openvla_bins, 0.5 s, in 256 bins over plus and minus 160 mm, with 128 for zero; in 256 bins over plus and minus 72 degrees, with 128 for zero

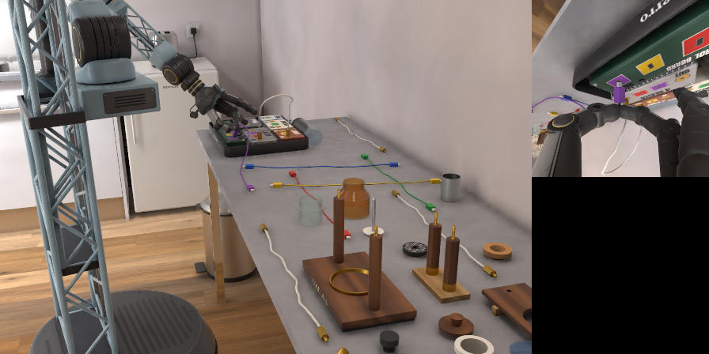R -102 -172 2020, 71 70 7, 40 -48 78, 0, tips 0 -11 159, 30 97 175, 0 7 162, -30 97 175. Base. Camera 599, -3 -94 -33

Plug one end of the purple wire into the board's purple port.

127 129 129 129 128 128 0 128 128 128 128 128 128 128 128 128 128 128 128 128 128 128
